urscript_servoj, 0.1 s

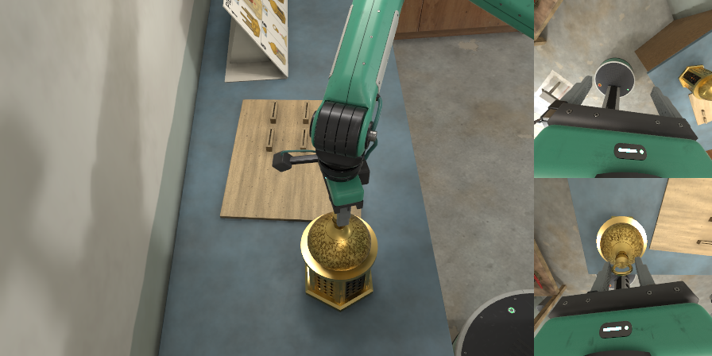R joints -14 104 1 118 -84 73 -120, 434 -488 278, -1 -1 -100, -51 -86 1, 44. L joints 107 16 -94 102 -74 88 -95, 500 -27 400, 0 0 -100, 0 -100 0, 110. Torso joints 805. Base. Camera 788 -156 1026, -33 -50 -80, -75 65 -10
servoj([-0.2360, 1.8225, 0.0245, 2.0638, -1.4611, 1.2759, -2.0976]) # right
rq_move(153) # right
servoj([1.8709, 0.2817, -1.6354, 1.7765, -1.2874, 1.5319, -1.6607]) # left
rq_move(0) # left
set_torso([0.805])
set_base([0.000, 0.000, 0.0000])

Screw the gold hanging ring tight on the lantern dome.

servoj([-0.2360, 1.7982, 0.0386, 2.0591, -1.4692, 1.2976, -2.5735]) # right
set_base([0.000, 0.000, -0.0001])
